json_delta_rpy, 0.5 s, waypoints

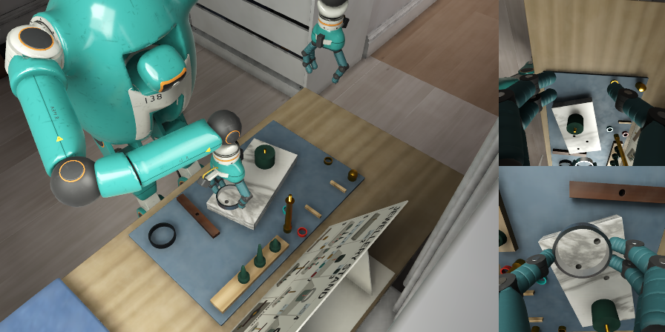R 434 -65 102, 0 0 -100, -100 -1 0, 59, tips 0 -39 145, 12 38 147, -12 37 147. L 399 336 222, 0 0 -100, 100 1 0, 59, tips 0 39 145, 12 -38 146, -12 -38 147. Base. Camera 915 -479 980, -45 45 -77, 73 69 -2

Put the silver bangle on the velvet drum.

{"right": {"position": {"x": -39.7, "y": 164.8, "z": 31.1}, "rotation": {"roll": 0.4, "pitch": 0.1, "yaw": 0.0}, "grip": 0.35, "thumb": {"thumb_x": 0.0, "thumb_y": 26.3, "thumb_z": -6.5}, "index": {"index_x": 0.0, "index_y": -22.5, "index_z": -4.5}, "middle": {"middle_x": 0.0, "middle_y": -21.5, "middle_z": -4.5}}, "left": {"position": {"x": 0.0, "y": 0.0, "z": -0.5}, "rotation": {"roll": -0.1, "pitch": 0.0, "yaw": 0.0}, "grip": 0.48, "thumb": {"thumb_x": 0.0, "thumb_y": -0.3, "thumb_z": 0.0}, "index": {"index_x": 0.0, "index_y": -0.3, "index_z": 0.0}, "middle": {"middle_x": 0.0, "middle_y": -0.9, "middle_z": 0.0}}}
